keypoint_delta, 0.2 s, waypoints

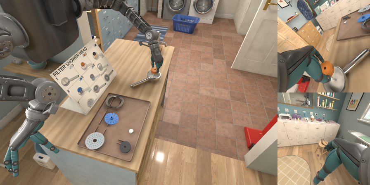R -321 517 231, 21 92 -35, -79 -5 -61, 96, tips 15 -12 123, 21 106 124, 4 106 125, -13 107 122. L 116 684 947, 1 100 -1, -40 2 92, 34, tips 15 -12 125, 15 -76 125, 7 -45 62, -10 -44 55. Base. Camera 784, 0 69 72, 100 0 0

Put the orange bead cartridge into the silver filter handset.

L497514519506500486494500514t500487499i501512498m500500500r500500500 B500500500
